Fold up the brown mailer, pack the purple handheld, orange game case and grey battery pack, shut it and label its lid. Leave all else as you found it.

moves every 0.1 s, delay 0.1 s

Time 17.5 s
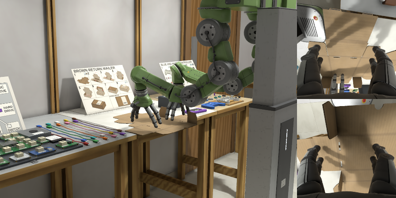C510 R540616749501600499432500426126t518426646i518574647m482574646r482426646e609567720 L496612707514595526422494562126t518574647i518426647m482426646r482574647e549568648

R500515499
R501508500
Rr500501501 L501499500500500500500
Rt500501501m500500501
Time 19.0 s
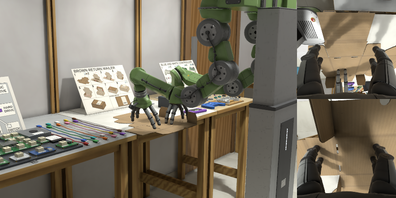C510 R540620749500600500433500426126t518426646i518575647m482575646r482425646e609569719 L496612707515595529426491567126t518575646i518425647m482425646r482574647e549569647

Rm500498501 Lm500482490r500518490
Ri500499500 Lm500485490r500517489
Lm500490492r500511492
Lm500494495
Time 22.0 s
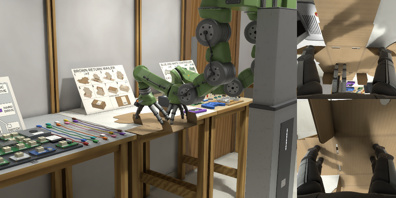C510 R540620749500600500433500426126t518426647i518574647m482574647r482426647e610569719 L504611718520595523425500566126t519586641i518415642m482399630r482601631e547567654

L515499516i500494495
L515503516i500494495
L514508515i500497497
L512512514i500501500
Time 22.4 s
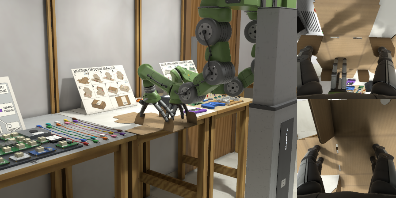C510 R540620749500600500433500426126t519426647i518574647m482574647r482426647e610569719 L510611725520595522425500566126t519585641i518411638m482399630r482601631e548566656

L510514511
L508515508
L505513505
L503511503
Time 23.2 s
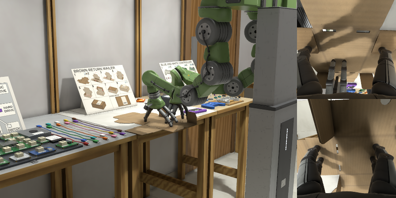C510 R540620749500600500432500426126t518426647i518574647m482574647r482426647e610569719 L515619731520595523425500566126t519586641i518410637m482399630r482601631e550569657

hold
hold
Rt500505501i500496500m500496500r500504501 L499489499t500490505i500520509m500529516r500471516
Rt500509500i500491500m500491500r500509500 L498477497t499479506i500526509m500535516r500465516
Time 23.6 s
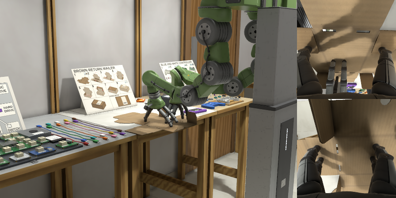C510 R540620749500600500433500426126t518427646i518574647m482574647r482426647e610569719 L515619731520595523425500566126t519586641i518410637m482399630r482601631e550569657

Rt500513500i500487500m500488500r500512500 L495466496t499478505i500526507m500532512r500468511
R502503499t500513501i500486501m500486501r500514501 L494462495499498499500t500486501i500518502m500520503r500482503
R503493499t500512501i500485501m500485501r500515501 L490469498495488499500i500514501m500514501r500487501
R503479499t500509501i500485501m500485501r500514501 L485480501490477498500t500497499i500513500m500513500r500488500
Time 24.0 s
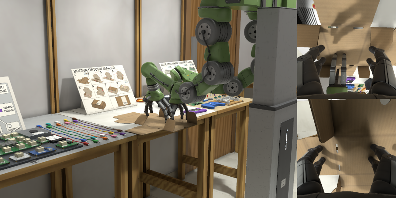C510 R540620749500600500433500426115t518435646i518566646m482566646r482434646e609569719 L513606729520595523424500566108t518563647i518439646m482437646r482564646e548566658

R503460499t500505500i500487500m500487500r500513500 L480489504487468498500t500498500i500512500m500513500r500488500
R506452497501500502500t500504500i500488500m500488500r500512500 L478494506485464498500t500496500i500512500m500512500r500489500
R511465495507500508500t500505500i500488500m500488500r500512500 L478497506484462498500t500493500i500512500m500512500r500488500
R517483492512500516500t500507500i500488500m500487500r500512500 L478497506484462499500t500490500i500512500m500512500r500488500
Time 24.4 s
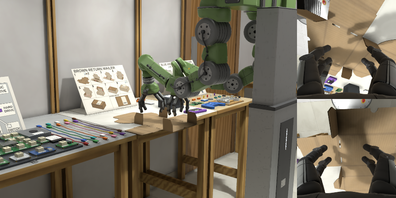C510 R541606749499600500433500426087t518445647i518548646m482549646r482451646e610564719 L505601731515598513404511527088t518559647i518454646m482453646r482549647e543561665

R523495490515500520500t500509500i500488500m500488500r500512500 L478498506484462499500t500488500i500512500m500512500r500488500
R526498489516501521500t500510500i500488500m500488500r500512500e537514485 L478497506485462499500t500488500i500512500m500512500r500488500e477478526
R527500489516501521500t500510500i500488500m500488500r500512500 L477498506485462499500t500489500i500512500m500512500r500488500
R527502489517501522500t500510500i500489500m500489500r500511500 L477499505485463499500t500490500i500505500m500510500r500489500
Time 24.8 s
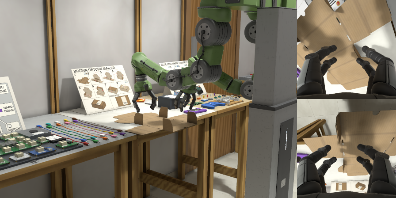C510 R548602746475595520432498426062t518455647i518534646m482534646r482466647e631572710 L495600733515599498406513469060t518545647i518469647m482467647r482534647e534553676

R524502489516501521500t500512500i500495500m500495500r500505500 L481502505487468499500t500488500i500504500m500505500r500495500
R519506491514500519500t500512500i500497500m500496500r500504500e569487498 L486508503491476499500t500488500m500503500r500496500e488493511
R513513493509499513500t500512500m500498500 L492516501496487500500i500501500m500501500r500499500
R509520495t500511497i500481494m500481494r500520494 L497522500t500489497i500519494m500519494r500480494
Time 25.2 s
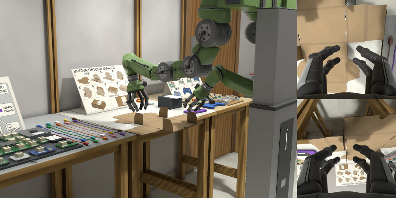C510 R557603743450576541432495426039t518470647i518524646m482524646r482475647e663573705 L487602735520597486431504428038t518530647i518476647m482476646r482525647e524546685

R505523497501500502500t500501500i500499500m500499500r500501500 L499523499500499501500t500498500i500501500m500501500r500499500
R502522498t500500501m500504501 L500521499t500495499i500505499m500505499r500494499
R500514499 L500512500t500501501i500491502m500491502r500508502
R501505499 L501504499
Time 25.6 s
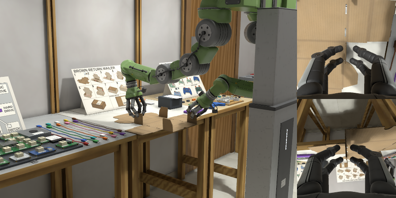C510 R559611742446572543433494426027t518476646i518519646m482519646r482481646e670571705 L486611735521597485434503425024t518523646i518483645m482483645r482518645e523549686

L501499499t500501501
Li500498501m500498501
hold
hold
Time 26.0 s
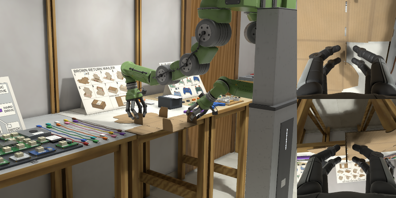C510 R560613742446572543433494426029t518477647i518523646m482523646r482477646e670571705 L486612736520597486434503425030t518523647i518477646m482477646r482522646e523550686

hold
L500500498
hold
L501499498
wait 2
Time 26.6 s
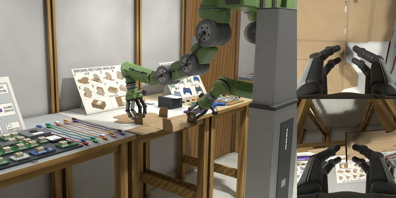C510 R560613742446572543433494426029t518477647i518523646m482523646r482477646e670571705 L486612735520597486434503425030t518523647i518477647m482477647r482522646e523550685

Rt500506500i500496500m500496500r500505500 Lt500495500i500505500m500505500r500496500
hold
Rt500506500i500495500m500496500r500505500 Lt500495500i500505500m500505500r500496500
Rt500506500i500495500m500496500r500505500 Lt500495500i500505500m500505500r500496500
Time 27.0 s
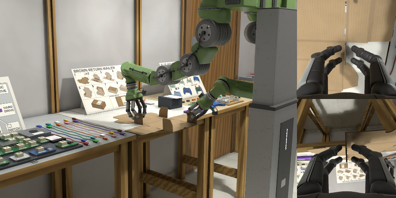C510 R560613742446572543433494426021t518483647i518519646m482520646r482481646e670571705 L486612735520597486434503425021t518518647i518481647m482481647r482519646e523550685

Rt500505500i500496500m500496500r500505500 Lt500495500i500505500m500505500r500496500
Rt500506500i500495500m500496500r500505500 Lt500495500i500505500m500505500r500496500
Rt500505500i500495500m500496500r500505500 Lt500495500i500505500m500505500r500496500
Rt500506500i500495500m500496500r500505500 Lt500495500i500505500m500505500r500496500
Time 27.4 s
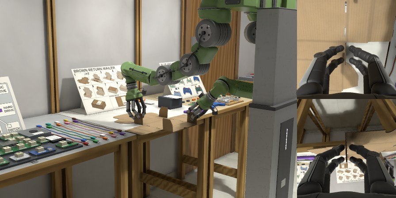C510 R560613742446572543433494426008t518490647i518514646m482515646r482487647e670571705 L486612735520597486434503425010t518512647i518487647m482487647r482515646e523550685

Rt500506500i500495500m500496500r500505500 Lt500495500i500506500m500505500r500496500
Ri500495500m500496500r500505500 Lt500495500i500506500m500505500r500496500
Rt500500499i500499500m500496500r500505500 Lt500499500i500506500m500501500r500496501
Rt500500499m500495500r500504500 Lt500500499i500501499r500496500
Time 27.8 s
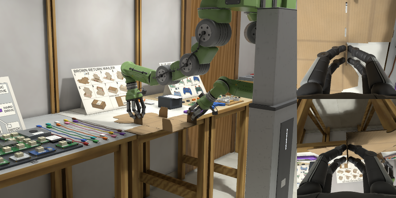C510 R560613742446572543433494426000t518494648i518510647m482511647r482493647e670571705 L486612735520597486434503425000t518508647i518492648m482491647r482510646e523550685

Rt500509496i500490496m500492497r500508496 Lr500495500
Rt500521489i500473485m500476486r500525485 Lt500491497i500512495m500511496r500491496
Rt500530481i500460472m500462473r500538471 Lt500479490i500529484m500528484r500475485
Rt500532478i500457467m500460469r500540467 Lt500470481i500542470m500541470r500463472
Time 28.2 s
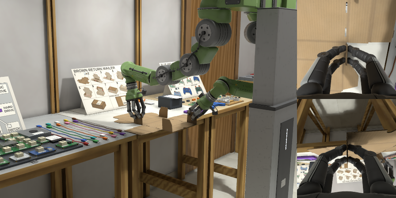C510 R560613742446572543433494426000t518496646i518509646m482508646r482495646e670571705 L486612735520597486434503425000t518507647i518493647m482492647r482507646e523550685

Rr500539468 Lt500468478i500544465m500543466r500460468
Rt500530479 Lm500542467
R499499501498500498500i500457467r500539469 L502498498503500503500r500461469
R496497503494500493500 L505497496508501508500
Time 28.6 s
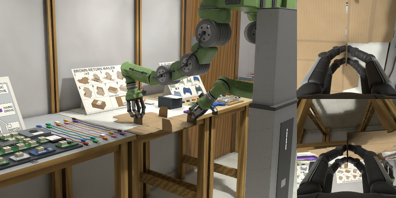C510 R560613742446573542433494426000t518497646i518509646m482508645r482496645e670571705 L486612735520597486434503425000t518506646i518494646m482493646r482506645e523550685

R494495504491500489500 L508496494511501512500
R494494504490500488500 L509495492512500513500
R493494504490500488500 L509496492512500513500
R493495505489500488500 L509497493512500513500
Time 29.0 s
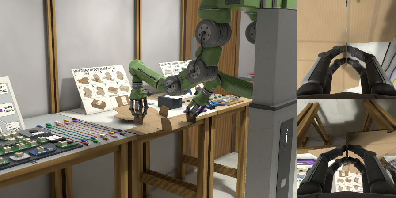C510 R558611743458585532433494426000t518496646i518508646m482508645r482496645e659574703 L488610733503600502433504426000t518506646i518494646m482494646r482506646e533561676

R492496506489500487500 L509498493511500513500
R492496506489500487500 L509499493511501513500
R492496505489501487500 L509499493512501513500
R493497505489501487500 L510500493512501513500
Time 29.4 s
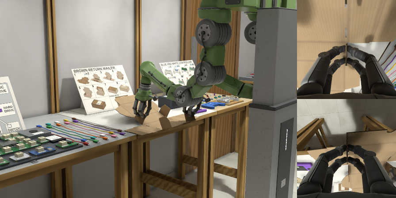C510 R555610745473595518432495427000t518496646i518508646m482508645r482496645e642575706 L491610731485597518432503427000t519506646i518494646m482494646r482506646e544571664

R492497506489501487500 L510501493512500514500
R492498506488501488500 L510501493513500514500
R492499506489501488500 L510502493513501513500
R492499506489500487500 L509503493512501513500
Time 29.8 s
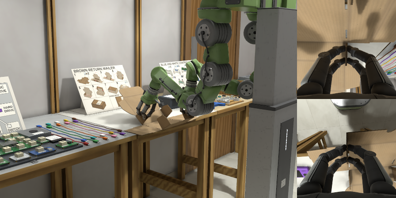C510 R553610748491600502431495428000t518496646i518508646m482508645r482496645e626571713 L493610728466588534432502427000t519506646i518494646m482494646r482506646e556579650

R494499504491500490500 L508502494510501511500
R497499502 L505501497
R499499500499501499500
hold
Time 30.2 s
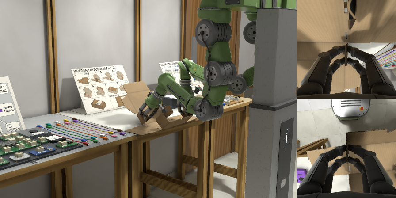C510 R551610749502600492431496428000t518496646i518508646m482508645r482496645e616566718 L495610727457579543431502427000t519506646i518494646m482494646r482506646e564582639

hold
Lt500484491i500525486m500523487r500477487
Lt500500499i500501500m500501500r500499500
Lt500501500i500499500m500499500r500501500
Lt500501500i500499500m500499500
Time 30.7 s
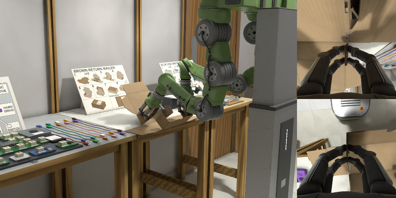C510 R551610749502600492431496428000t518496646i518508646m482508645r482496645e616566718 L495610727457579544431503427000t519507646i518492647m482493647r482509647e564582639

Lt500502500i500499499m500498499r500500499
Lt500502500i500499499m500498499r500501499
Lt500508500i500492500m500491499r500508500
Lt500513500i500486500m500486500r500514500
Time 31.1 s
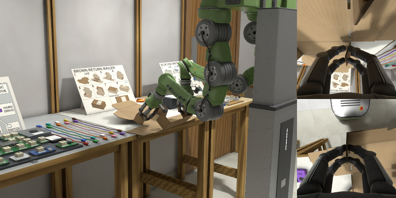C510 R551609749501600492430495428000t518496646i518508646m482508645r482496645e616566718 L495610727457579544431503428004t518510646i518490647m482490646r482510646e564582639

Lt500514500i500486500m500486500r500514500
Lr500509500
Li500495500m500495500
hold
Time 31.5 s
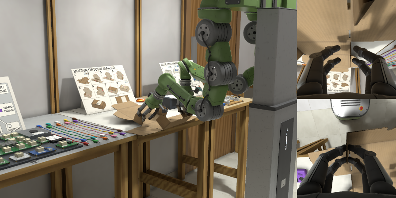C510 R551609749501600492430495428000t518496646i518508646m482508645r482496645e616566718 L495610727457579544431503428033t518525646i518476647m482476646r482524646e564582639

L500499500498500498500
L500498500495500495500
L499497501491499491500
L499497502487499487500
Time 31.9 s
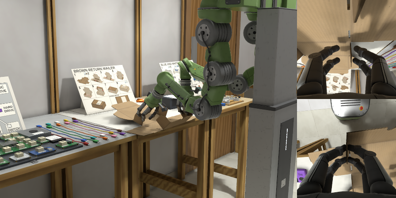C510 R551609749501600492430495428000t518496646i518508646m482508645r482496645e616566718 L495610727461583540431502428035t518525646i518475647m482475646r482525646e563581641

R500501501498500497500 L498496503485500485500
R498501502496500495500 L499496503484500484500
R497501503494500493500 L499496503484499483500
R496501503494500492500 L498496502484499483500
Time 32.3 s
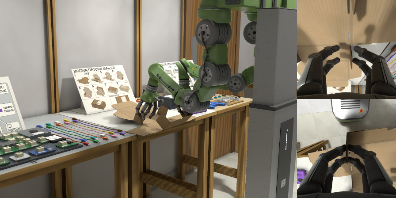C510 R550610749506599489430496428000t518496646i518508646m482508645r482496645e614564720 L495609728480596520432501427035t518525646i518475647m482474646r482525646e552576655

R497501502495500494500 L498496502486499485500
R499500501 L499497502489500489500
L501498501493500493500
L501498499
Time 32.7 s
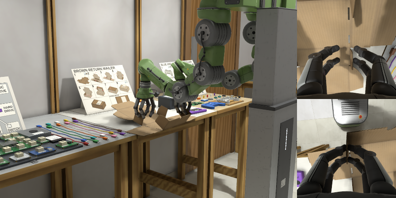C510 R549610750512598483430496429000t518496646i518508646m482508645r482496645e608560723 L495609728499600502433500426035t518525646i518475647m482474646r482525646e542567668

hold
Ri500457466m500461471r500538470
hold
L499500496500498500500
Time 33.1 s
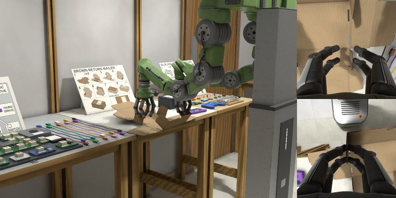C510 R549610750512598483430496429000t518496646i518508646m482508645r482496645e609561723 L495608728500600500433500426035t518525646i518475647m482474646r482525646e541566669

L497500490500494500500
L497500488500494500500
hold
hold
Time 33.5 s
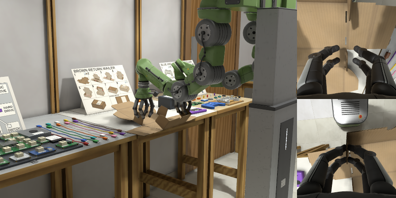C510 R549610750512598483430496429000t518496646i518508646m482508645r482496645e608561723 L494609725500600500438500422035t518525646i518475647m482474646r482525646e541566667

hold
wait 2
Lm500509501r500491501
Lm500513499r500487499
L501499499500499500500m500513498r500486498
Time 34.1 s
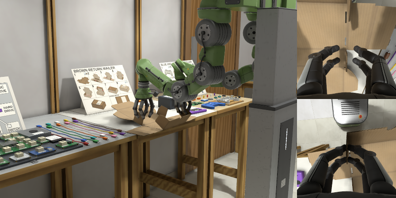C510 R549610750512598483430496429000t518496646i518508646m482508645r482496645e608561723 L494609725500600500438500422035t518525646i518475647m482476646r482524647e541566667

Lm500514496r500485496
Lm500514496r500487496
hold
Lm500512496r500489496
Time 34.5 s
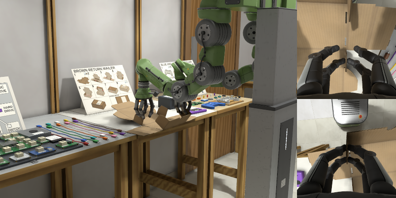C510 R549610750512598483430496429000t518496646i518508646m482508645r482496645e608561723 L494609724500600500439500421035t518525646i518475647m482492644r482507644e541566667

Lm500514494r500485493
Lm500515493r500484492
Lm500516491r500484491
hold
Lr500484491
L501500499
L502501498
L504501497
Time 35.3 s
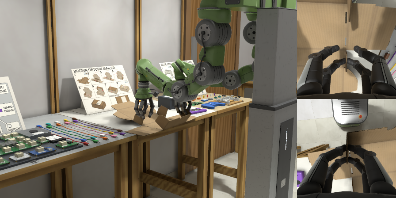C510 R549610750512598483430496429000t518496646i518508646m482508645r482496645e608561723 L494609724500600500439500421035t518525646i518475647m482493644r482507644e541567667

L507502494
L510502492
L512504491
L513506490
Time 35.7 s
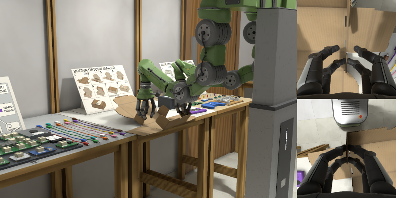C510 R549610750512598483430496429000t518496646i518508646m482508645r482496645e609561723 L496609722500600501439500421035t518525646i518475647m482494643r482507644e543568665

R500500499500501499500 L514509489
L514511490
L512513491
L511515491
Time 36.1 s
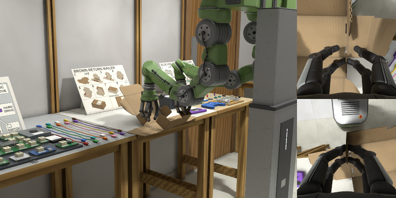C510 R550610750512598483430496429000t518496646i518508646m482508645r482496645e608561723 L501611719499600501439500421035t518525646i518475647m482494643r482507643e547570661

L509516492
L508517493
L505516495
R500500500 L504515496
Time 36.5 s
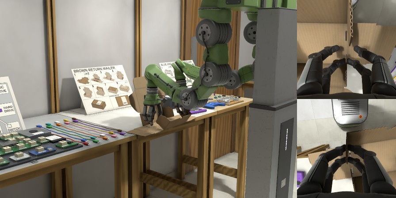C510 R550610750512598483430496429000t518496646i518508646m482508645r482496645e608561723 L505616716499600501439500421035t518525646i518475647m482493643r482507643e550573657

Rt500531478m500462472r500538471 L502510498
hold
hold
hold
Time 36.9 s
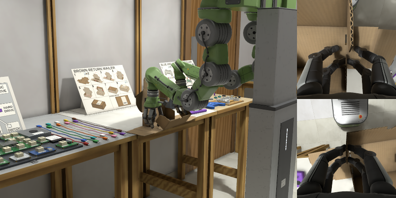C510 R549610750512598483430496429000t518496646i518508646m482508645r482496645e608561723 L505618716500600501439500421035t518525646i518475647m482493643r482507643e551574656

Rt500498498i500492494m500489494r500502497
Rt500487498i500508499m500485492r500501497
Rt500489497m500483492r500502497
Rt500489496i500508499m500484491r500509495
Rt500482502i500511501m500484491r500517492
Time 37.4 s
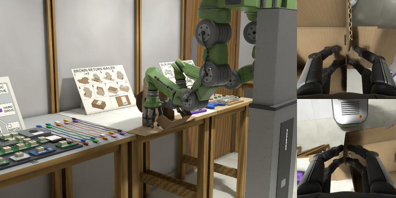C510 R549610750512598483430497429010t518486644i518512644m482504643r482489645e608560723 L505618716500600501439500421035t518525646i518475647m482493643r482507643e551574656

Rt500487504i500513502m500484491
Rt500493504i500515502m500484490r500517492
hold
hold
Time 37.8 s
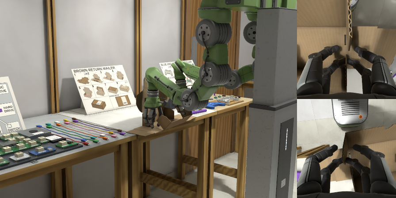C510 R550610750512598483430497429040t518471647i518526646m482502642r482489645e608560723 L505618716500600501439500421035t518525646i518475647m482493643r482507643e551574656

R495502498501493499500e494493500
R489504496502488498500e489490500
R489506498502491498500e489495501
R492508502e492501502
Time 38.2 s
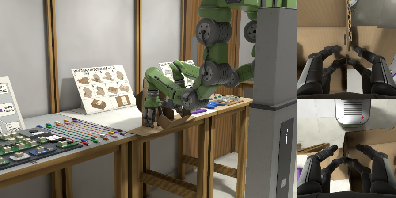C510 R547610750515598486436499423045t518471647i518531646m482502642r482489645e606558723 L505618716500600500439500421035t518525646i518475647m482493643r482507643e551573656

R494510504
R495511504
R496511504
R496511503
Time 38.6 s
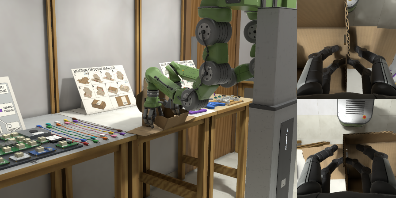C510 R544614751517598487438500421045t518471647i518532646m482502642r482489645e603558725 L505618716500600501439500421035t518525646i518475647m482493643r482507643e551574656

R497511502 L501503499
R499510501 L501504499
R500507501
R501505500
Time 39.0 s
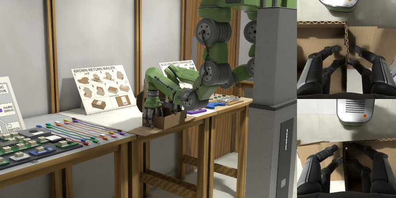C510 R543617752517598487438500421045t518471647i518532646m482502641r482489645e601560725 L505619715500600501439500421035t518525646i518475647m482493643r482507643e551574656

hold
hold
hold
Lt500483500i500510501m500511497r500489497
Lt500482499i500511499m500512496r500488497
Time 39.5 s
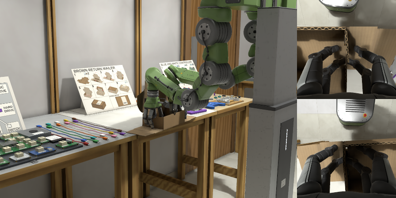C510 R543618752516598487438500421045t518471647i518532646m482502641r482489645e601561725 L505619715500600501439500421035t518525646i518475647m482493643r482507643e551574656

Lt500483498i500512499m500513496
Li500513498m500514494r500486495
Li500511498m500516492r500484492
Li500509498m500516491
